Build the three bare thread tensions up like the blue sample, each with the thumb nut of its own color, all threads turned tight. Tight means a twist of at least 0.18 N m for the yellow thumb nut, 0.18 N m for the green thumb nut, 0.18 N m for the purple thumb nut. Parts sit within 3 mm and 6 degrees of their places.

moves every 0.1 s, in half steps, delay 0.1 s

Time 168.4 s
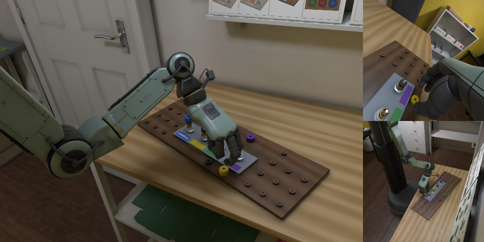C535 R511651416500600500557500418036t520529649i531584650m508584649r487549580e422609387

R500526493500520500500
hold
R500502500
hold
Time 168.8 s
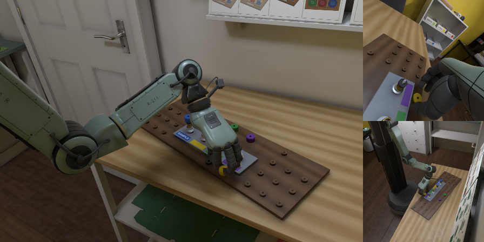C535 R511655415500600500549500413036t520529649i531584650m508584649r487549580e424609388

hold
R500508500
R497516499501500502500
R497520499
R500522500
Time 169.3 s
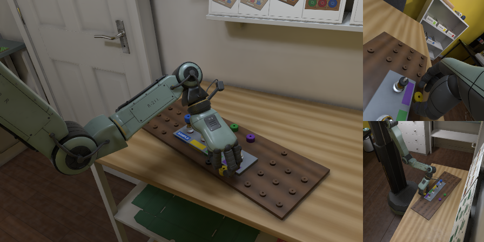C535 R510657415500600500549501413036t520529649i531584650m508584649r487549580e424609388

R501518502
R500512500
hold
hold
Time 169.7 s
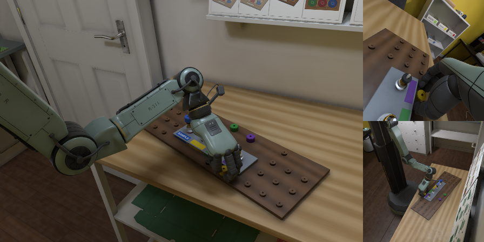C535 R510661415499600500549501413036t520529649i531584650m508584649r487549580e423609388

Rt500502500i500499500m500499500
R500500500t500505500i500496500m500496500
Rt500505500i500496500
Rt500505500i500496500m500496500
Rt500504500i500496500m500496500
